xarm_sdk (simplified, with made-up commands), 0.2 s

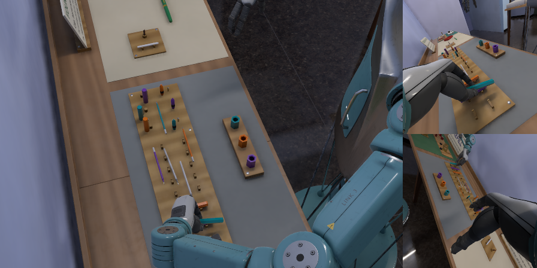R 431 -215 205, 0 0 -100, 42 91 0, 96, tips 15 -12 123, 21 106 124, 4 106 125. L 418 333 55, -28 -22 -93, -45 89 -7, 0, tips 15 -36 124, 16 -58 125, 7 -44 66. Base. Camera 285 791 1097, 15 -55 -82, -96 -27 0
right.set_servo_cartesian([431.0, -215.0, 204.8, 179.9, 0.2, 154.9])
right.set_gripper_position(850)
right.move_thumb(15.0, -12.0, 123.1)
right.move_index(21.2, 105.6, 124.3)
right.move_middle(4.1, 106.3, 125.3)
left.set_servo_cartesian([417.5, 333.5, 55.4, -175.7, -20.4, -154.5])
left.set_gripper_position(4)
left.move_thumb(15.1, -35.8, 124.2)
left.move_index(16.0, -58.3, 125.2)
left.move_middle(6.8, -44.2, 66.4)
base.move(0.0, 0.0, 0.0)

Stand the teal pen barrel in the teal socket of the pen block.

right.set_servo_cartesian([431.0, -215.3, 204.8, 179.9, 0.3, 154.9])
left.set_servo_cartesian([418.5, 277.4, 75.3, -171.8, -6.7, -161.7])
left.set_gripper_position(0)
left.move_thumb(16.0, -44.4, 120.9)
left.move_index(17.6, -48.2, 121.7)
left.move_middle(6.8, -44.2, 64.1)
